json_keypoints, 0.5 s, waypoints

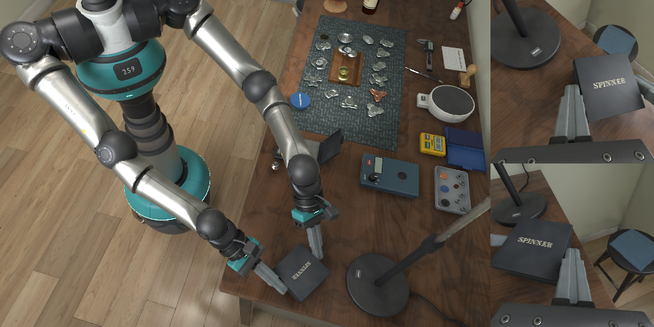R 680 92 36, 75 37 -55, 36 -92 -14, 0. L 659 211 44, 60 -10 -79, 6 -98 16, 0. Camera 796 -74 866, -46 27 -84, 50 87 0
{"right": {"points": [589.5, 47.5, 101.8, 676.0, 101.5, 37.8, 683.2, 83.0, 35.0]}, "left": {"points": [586.5, 222.6, 139.2, 659.5, 201.0, 45.9, 658.4, 220.7, 42.6]}}

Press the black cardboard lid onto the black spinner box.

{"right": {"points": [586.8, 56.9, 102.7, 671.2, 110.9, 35.8, 679.1, 91.1, 33.3]}, "left": {"points": [587.1, 219.7, 130.4, 658.4, 190.4, 37.9, 657.6, 209.9, 33.3]}}
